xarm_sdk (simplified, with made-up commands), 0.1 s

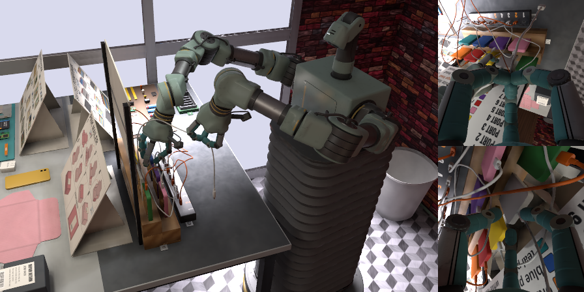R 658 -127 247, 32 -8 -95, 93 -18 33, 30, tips 0 -23 147, 20 11 146, -20 11 146. L 552 32 387, 10 -43 -90, -25 86 -44, 0, tips 0 7 134, 7 -4 133, -7 -4 134. Base. Camera 1034 944 1116, -41 -70 -59, -87 49 3
right.set_servo_cartesian([658.2, -126.5, 246.8, 161.0, 0.7, 78.6])
right.set_gripper_position(181)
right.move_thumb(0.0, -23.1, 146.6)
right.move_index(20.1, 11.4, 146.5)
right.move_middle(-20.2, 11.4, 146.5)
left.set_servo_cartesian([551.9, 31.5, 387.4, -153.9, -1.2, -164.2])
left.set_gripper_position(0)
left.move_thumb(0.0, 7.2, 133.8)
left.move_index(6.8, -3.9, 133.4)
left.move_middle(-6.7, -3.8, 133.7)
base.move(0.0, 0.0, 0.0)

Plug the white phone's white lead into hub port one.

right.set_servo_cartesian([615.0, -119.3, 254.3, 160.9, 0.5, 80.8])
right.set_gripper_position(180)
right.move_thumb(0.0, -23.4, 146.9)
right.move_index(20.5, 11.9, 146.3)
right.move_middle(-20.4, 11.7, 146.4)
left.set_servo_cartesian([551.8, 31.4, 387.2, -153.9, -1.2, -164.2])
left.move_thumb(0.0, 0.9, 128.7)
left.move_index(-1.4, 0.8, 127.3)
left.move_middle(1.8, 1.3, 127.1)
base.move(0.1, 0.1, 0.0)
